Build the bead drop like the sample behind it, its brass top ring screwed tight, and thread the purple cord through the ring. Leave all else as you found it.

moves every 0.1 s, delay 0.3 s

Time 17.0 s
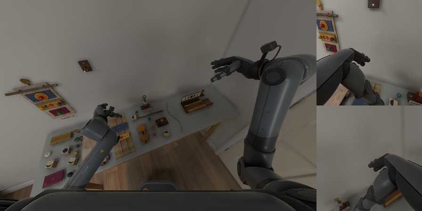C550 R565565353425560527535500594096t517487622i529606623m506607625r482607621e590611264 L436624343526577558584511447096t517513622i529394623m506393625r482393621e414614220 E500550

Rm500479466r502469451
Rr500492472
Rm500498493r500498491
Rm500500495r500500495
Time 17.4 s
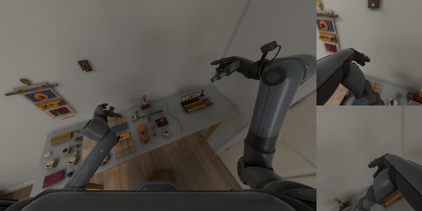C550 R565565353425560527535500594073t517487622i529605624m506549594r487548598e590611264 L436624343526577558584511447096t517513622i529394623m506393625r482393621e414614220 E500550

R494502499499501499500t500505501i499490501 L500501500
R482507497498502498500t500510502i498485502 L501502499
R467511494497503496500t500510501i499485501 L501503498
R455513491496504494500t500512500i499487500
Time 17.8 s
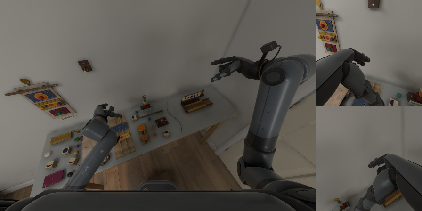C550 R565565353425560527535500594071t517487622i529605624m506544577r487540570e590611264 L436624343526577558584511447096t517513622i529394623m506393625r482393621e414614220 E500550

R448511490495505493500t500512500i499489500
R446508490494505493500t500512500i499489500
R445506491494505494500t500513500i500495500
R445505491494505494500t500501500i500499500
